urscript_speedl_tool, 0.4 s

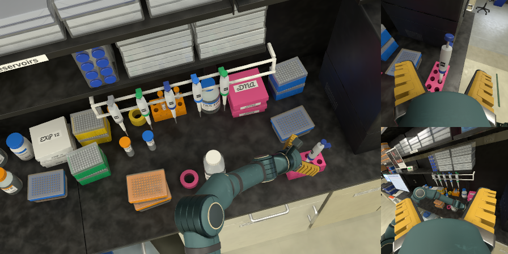R 323 834 224, -71 7 70, 70 8 71, 87. L 255 1320 559, 75 51 43, 47 6 -88, 85. Camera 1526, -8 89 45, 100 9 0

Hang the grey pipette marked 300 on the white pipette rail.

speedl(in_tool([0.000, 0.000, 0.000, 0.00, 0.00, 0.00]), a=5) # right
rq_move(1) # right
speedl(in_tool([-0.020, 0.004, 0.126, 0.08, -0.01, -0.05]), a=5) # left
rq_move(77) # left
